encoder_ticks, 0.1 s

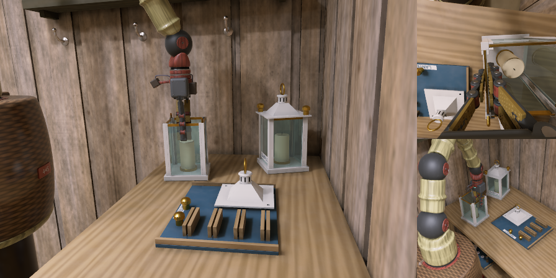R joints -22 27 32 92 0 29 26, 548 211 152, 0 0 -100, 7 100 0, 5. Torso joints 412. Base. Camera 636 -793 365, -1 97 -22, 100 0 -4
1797,2356,2410,3093,2051,2379,2340,5,412,0,0,2048

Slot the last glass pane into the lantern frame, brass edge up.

1796,2355,2411,3094,2048,2377,2343,26,412,0,0,2048
